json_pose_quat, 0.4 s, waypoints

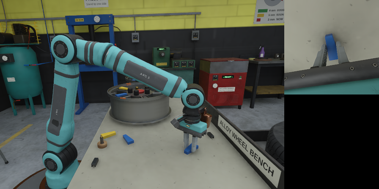R 238 -661 20, 0 0 -100, 30 95 0, 24. Base. Camera -382 -809 435, 82 49 -28, 51 -86 -3
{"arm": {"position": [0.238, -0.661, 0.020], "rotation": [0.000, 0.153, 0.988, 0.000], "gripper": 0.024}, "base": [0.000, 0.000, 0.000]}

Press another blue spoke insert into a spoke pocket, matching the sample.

{"arm": {"position": [0.253, -0.629, 0.060], "rotation": [-0.002, 0.160, 0.987, 0.001], "gripper": 0.000}}
